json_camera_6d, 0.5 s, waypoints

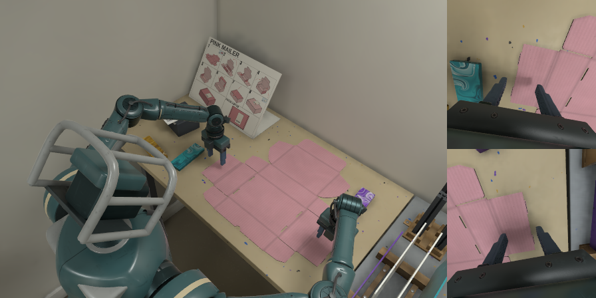R 340 298 1167, -5 66 75, 69 56 -45, 60. L -27 34 1428, 3 72 69, 71 47 -53, 60. Base. Camera 1089, 1 -70 -71
{"right": {"position": [0.340, 0.298, 1.167], "rotation": [0.720, -0.496, 0.486, 0.692, 0.562, -0.452], "gripper": 0.060}, "left": {"position": [-0.027, 0.034, 1.428], "rotation": [0.707, -0.502, 0.498, 0.707, 0.472, -0.527], "gripper": 0.060}, "base": [0.000, 0.000, 0.000]}

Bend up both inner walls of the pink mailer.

{"right": {"position": [0.339, 0.322, 1.194], "rotation": [0.720, -0.497, 0.485, 0.693, 0.562, -0.452], "gripper": 0.060}, "left": {"position": [-0.024, 0.059, 1.450], "rotation": [0.707, -0.502, 0.498, 0.706, 0.473, -0.527], "gripper": 0.060}, "base": [0.000, 0.000, 0.000]}
